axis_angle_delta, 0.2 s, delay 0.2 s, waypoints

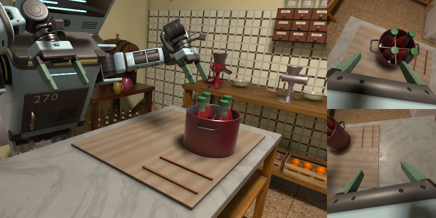R 472 -109 241, 54 20 -82, 34 -94 0, 105. L 563 354 231, 56 15 -81, 26 -96 1, 110. Base. Camera 1127 -397 393, -67 68 -30, 70 72 6

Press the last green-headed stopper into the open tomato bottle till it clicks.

right position: 0.0 0.0 0.0; rotation: 0.81 -0.13 0.58 0.2
left position: -8.0 0.1 0.7; rotation: -0.14 0.63 0.76 1.2; gripper: 11.0
base: 0.0 0.0 0.0
